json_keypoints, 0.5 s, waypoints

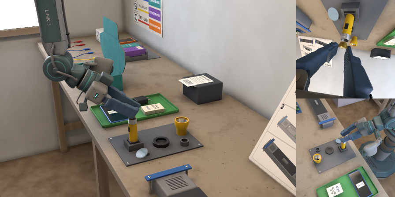R 575 -21 131, 76 -29 -58, 38 93 3, 23. Camera 209 -918 590, 38 83 -41, 90 -43 -2
{"arm": {"points": [483.5, 13.7, 199.8, 567.0, -41.1, 129.9, 583.1, -1.6, 131.2]}}

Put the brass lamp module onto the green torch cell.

{"arm": {"points": [484.3, 14.5, 188.1, 568.6, -38.5, 118.4, 583.2, -2.6, 119.5]}}
